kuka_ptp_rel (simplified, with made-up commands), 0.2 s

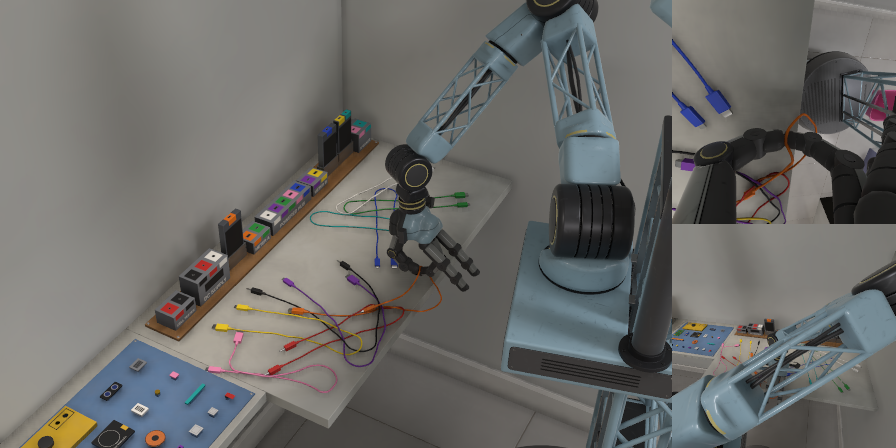R joints 80 61 55 133 -79 50 -129, 407 -218 856, -14 6 -99, -96 24 15, 0, tips 0 -10 159, 30 124 157, 0 8 162, -30 125 157. Torso joints 592. Base. Camera 116 1435 2290, 22 -76 -61, -96 -27 -2

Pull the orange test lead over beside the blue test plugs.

PTP_REL {A1 -0.47, A2 -1.25, A3 0.55, A4 1.78, A5 0.74, A6 -0.45, A7 3.62}
SET_thumb({thumb_x 0.0, thumb_y 8.2, thumb_z -4.8})
SET_index({index_x 0.0, index_y -5.7, index_z 4.7})
SET_middle({middle_x 0.0, middle_y -12.8, middle_z -8.3})
SET_ring({ring_x 0.0, ring_y -5.6, ring_z 4.6})
